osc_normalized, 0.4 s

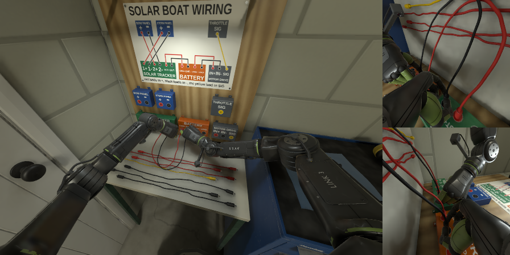R 667 0 87, 85 10 -52, 21 84 50, 3, tips 18 34 106, 18 58 109, 7 45 64, -11 42 57, -22 41 52. L 695 104 85, 84 6 -54, 26 82 50, 3, tips 18 -34 106, 19 -58 108, 7 -45 63, -10 -43 57, -22 -42 52. Base. Head -2 39. Camera 110 -3 585, 77 -3 -63, -3 -100 0

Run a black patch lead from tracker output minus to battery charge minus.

[0.016, -0.007, 0.007, 0.000, 0.000, 0.000, 1.00, 0.000, 0.000, 0.000, 0.000, 0.000, 0.000, 0.000, 0.000, 0.000, 0.000, 0.000, 0.000, 0.000, 0.000, 0.000, 0.017, -0.010, 0.007, 0.001, -0.004, -0.001, 1.00, 0.001, -0.013, -0.003, -0.002, 0.011, -0.008, 0.000, 0.000, 0.000, 0.000, 0.000, 0.000, 0.000, 0.000, 0.000, 0.000, 0.000, 0.000, 0.000, 0.000]
